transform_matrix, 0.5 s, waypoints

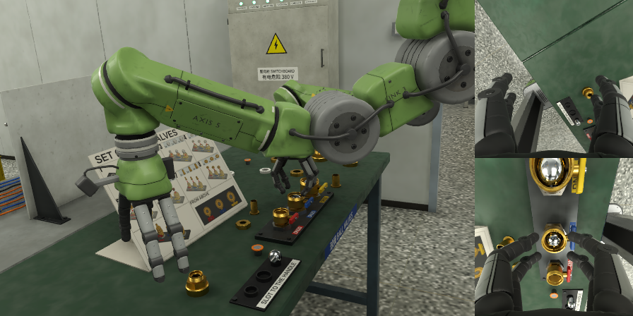R 426 -179 85, 0 0 -100, -100 0 0, 44, tips 19 -30 147, 18 30 147, -18 30 146, -18 -30 147. L 414 433 215, 0 0 -100, 86 -51 0, 126, tips 18 74 147, 18 -74 147, -18 -74 147, -18 74 147. Base. Camera -11 891 532, 48 -83 -29, -88 -48 -8
right matrix: -0.005 -1.000 -0.003 0.426 -1.000 0.005 -0.003 -0.179 0.003 0.003 -1.000 0.085; gripper: 0.044; thumb: 0.019 -0.030 0.147; index: 0.018 0.030 0.147; middle: -0.018 0.030 0.146; ring: -0.018 -0.030 0.147
left matrix: 0.507 0.862 0.001 0.414 0.862 -0.507 -0.001 0.433 -0.001 0.001 -1.000 0.215; gripper: 0.126; thumb: 0.018 0.074 0.147; index: 0.018 -0.074 0.147; middle: -0.018 -0.074 0.147; ring: -0.018 0.074 0.147
base: 0.000 0.000 0.000

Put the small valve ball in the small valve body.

right matrix: -0.005 -1.000 -0.001 0.411 -1.000 0.005 -0.001 -0.102 0.001 0.001 -1.000 0.112; gripper: 0.045; middle: -0.018 0.031 0.147
left matrix: 0.507 0.862 0.003 0.414 0.862 -0.507 -0.001 0.433 0.001 0.003 -1.000 0.215
base: 0.000 0.001 0.000
